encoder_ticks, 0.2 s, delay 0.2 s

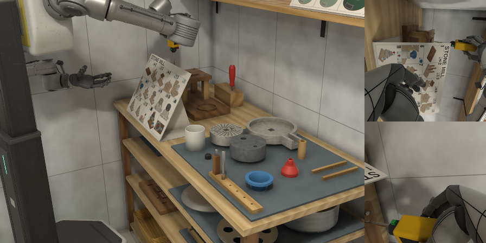R joints 59 39 -65 112 32 -51 -12, 683 10 1137, 70 -4 -71, 3 100 -2, 36, tips 14 23 134, 25 74 135, 6 75 135, -12 74 131. L joints -41 13 -15 132 102 -39 40, 296 63 1035, 20 -85 49, -84 11 53, 104, tips 9 10 133, 25 -112 135, 6 -113 135, -11 -113 131. Torso joints 888. Base. Camera -582 -1577 1520, 59 72 -37, 76 -65 -3
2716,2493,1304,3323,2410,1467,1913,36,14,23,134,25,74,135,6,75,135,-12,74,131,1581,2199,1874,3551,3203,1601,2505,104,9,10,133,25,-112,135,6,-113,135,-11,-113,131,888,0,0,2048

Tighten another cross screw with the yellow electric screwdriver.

2726,2453,1295,3285,2405,1479,1904,21,21,69,115,22,49,126,6,62,131,-11,68,129,1580,2199,1875,3550,3205,1599,2504,104,9,10,133,25,-112,135,6,-113,135,-11,-113,131,888,0,0,2048
